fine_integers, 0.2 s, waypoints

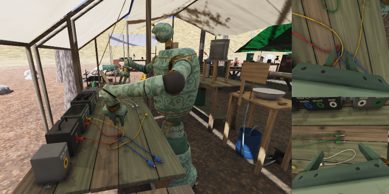R 396 -324 182, 37 11 -92, 24 -97 -2, 110. L 434 294 87, -16 -37 -92, -90 43 -1, 31. Base. Camera 428 1017 447, -19 -94 -29, -98 20 -1
39624,-32409,18179,-29934,-3581,-6011,11000,43420,29415,8709,14847,-23563,3261,3050,0,0,0

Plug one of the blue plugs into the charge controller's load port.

39600,-32401,18195,-29943,-3583,-6015,11000,41107,32217,8496,11216,-25330,2434,3050,-6,0,-1
